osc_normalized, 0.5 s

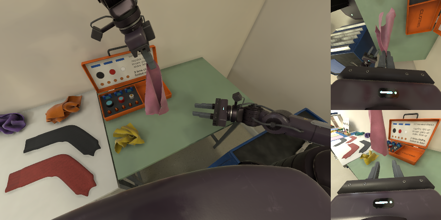R 398 -243 188, 56 79 -25, 82 -58 0, 35. L 488 -81 387, -4 -33 -94, 99 -11 0, 2. Base. Head -16 54. Camera 124 -23 640, 56 -16 -81, -27 -96 0

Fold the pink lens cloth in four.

[0.054, 0.080, 0.008, 0.011, -0.014, -0.123, 0.36, 0.017, -0.011, -0.002, -0.004, 0.005, 0.498, 1.00, 0.000, 0.000, 0.000, 0.000, 0.000]
